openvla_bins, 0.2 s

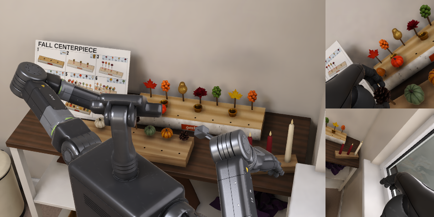R 217 178 1320, 6 77 64, 72 -47 51, 96, tips 15 -12 123, 21 106 124, 4 106 125, -13 107 122, -28 104 102. L -106 34 2069, 12 59 80, -24 80 -56, 30, tips 15 -23 124, 24 -68 125, 6 -68 125, -10 -40 59, -21 -40 53. Base. Camera 1446, -6 -77 -63

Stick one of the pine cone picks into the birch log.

128 128 128 128 128 128 255 128 128 128 128 128 128 128 128 128 128 128 128 128 128 128 152 114 131 128 128 128 40 128 128 128 128 128 128 128 128 128 128 128 128 128 127 127 128 128 128
